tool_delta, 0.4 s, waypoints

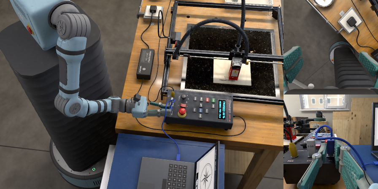R 49 1234 773, 99 -1 -15, -15 1 -99, 16. L -112 1057 1498, 0 100 0, 60 0 -80, 120. Camera 2184, -4 82 57, 100 5 0

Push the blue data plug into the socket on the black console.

R500500500500500500515
